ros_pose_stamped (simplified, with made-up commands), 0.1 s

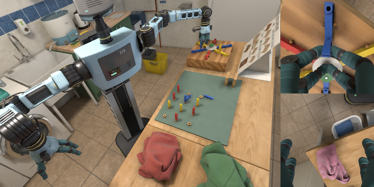R 360 -440 258, 0 0 -100, 0 100 0, 112, tips 19 -66 131, 19 66 131, -19 66 131, -19 -66 131. L 112 723 150, 5 -4 -100, -81 58 -6, 5, tips 18 10 129, 19 -11 130, -19 -4 130, -19 5 130. Base. Camera 802 -257 776, -66 32 -68, 58 79 -19
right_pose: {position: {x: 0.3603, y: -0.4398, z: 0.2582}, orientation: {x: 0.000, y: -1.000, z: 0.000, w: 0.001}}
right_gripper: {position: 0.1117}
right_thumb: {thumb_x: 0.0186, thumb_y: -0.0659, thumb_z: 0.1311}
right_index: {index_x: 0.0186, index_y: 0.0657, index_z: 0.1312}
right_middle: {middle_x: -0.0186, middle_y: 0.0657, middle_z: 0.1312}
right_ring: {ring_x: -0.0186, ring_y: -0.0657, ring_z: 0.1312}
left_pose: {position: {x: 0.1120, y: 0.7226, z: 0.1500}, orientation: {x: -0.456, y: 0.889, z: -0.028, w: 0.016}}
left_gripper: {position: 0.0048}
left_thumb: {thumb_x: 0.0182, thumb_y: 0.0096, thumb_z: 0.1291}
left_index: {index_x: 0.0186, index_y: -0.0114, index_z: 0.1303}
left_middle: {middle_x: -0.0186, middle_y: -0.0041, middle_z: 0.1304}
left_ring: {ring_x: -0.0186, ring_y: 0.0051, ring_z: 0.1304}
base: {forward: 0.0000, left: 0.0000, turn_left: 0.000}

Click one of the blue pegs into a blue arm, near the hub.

right_pose: {position: {x: 0.3602, y: -0.4398, z: 0.2582}, orientation: {x: 0.000, y: -1.000, z: 0.000, w: 0.000}}
left_pose: {position: {x: 0.1116, y: 0.7224, z: 0.1417}, orientation: {x: -0.456, y: 0.890, z: -0.028, w: 0.016}}
left_gripper: {position: 0.0000}
left_thumb: {thumb_x: 0.0181, thumb_y: -0.0135, thumb_z: 0.1160}
left_index: {index_x: 0.0196, index_y: 0.0296, index_z: 0.0963}
left_middle: {middle_x: -0.0186, middle_y: 0.0339, middle_z: 0.0958}
left_ring: {ring_x: -0.0186, ring_y: -0.0334, ring_z: 0.0968}
base: {forward: 0.0000, left: 0.0001, turn_left: 0.000}
